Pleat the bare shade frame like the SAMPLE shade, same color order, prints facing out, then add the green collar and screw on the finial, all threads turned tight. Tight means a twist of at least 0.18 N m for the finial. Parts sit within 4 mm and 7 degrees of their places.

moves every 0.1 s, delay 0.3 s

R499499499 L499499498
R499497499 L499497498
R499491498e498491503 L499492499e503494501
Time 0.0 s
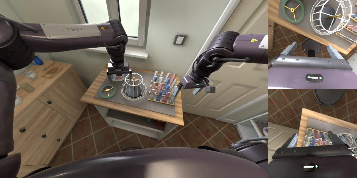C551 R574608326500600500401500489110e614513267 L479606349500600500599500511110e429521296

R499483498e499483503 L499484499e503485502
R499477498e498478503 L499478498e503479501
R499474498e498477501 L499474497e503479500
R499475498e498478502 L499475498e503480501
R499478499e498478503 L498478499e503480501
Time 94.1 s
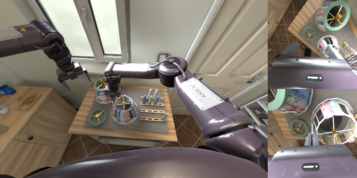C551 R460650341481598493598519493004e536556313 L418605342500600500581500558110e392521273

hold
hold
hold
R501499499
R501499500
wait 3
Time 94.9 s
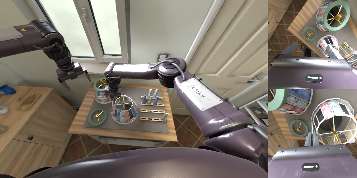C551 R460650342481598493598519493004e536556313 L418605342500600500581500558110e392521273

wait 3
R502501498
R502503498501500501500
R501505500
R501504501501500500500
R502504496504501501500
R503505491507502503500
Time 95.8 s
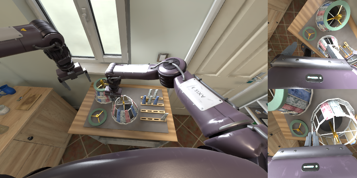C551 R460652342480598494598520493004e536557313 L418605342500600500581500558110e392521273

R506506491506501505500
R509505493503500507500
R507502496
hold
R500499498500500500500
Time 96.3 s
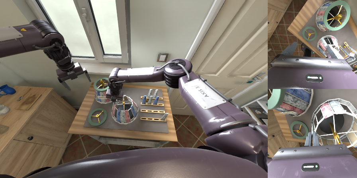C551 R462655339473596503596527494004e546559315 L418605342500600500581500558110e393521273

R500499498
hold
R502499499500500500516
hold
hold
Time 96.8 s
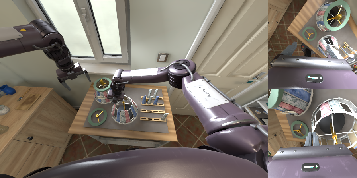C551 R462655339472596503596528494004e547559315 L417605342500600500581500558110e392521273

hold
hold
hold
R501498499
R503492498
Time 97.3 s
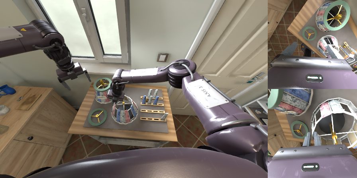C551 R462655339472596503596528494020e547559315 L417605342500600500581500558110e392521273

R507485499
R517481505500502500500
R528480510498506500500
R541485517496513498500
R552492521494521497500
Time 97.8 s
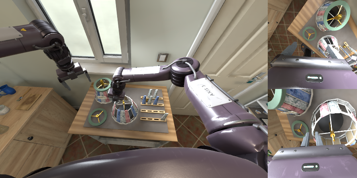C551 R466650340473596503596528492020e551556315 L418605342500600500581500558110e393521273

R556498520493528496500
R555502516492532495500
R554505512492534494500
R554506510493535494500
R555507508494534494500
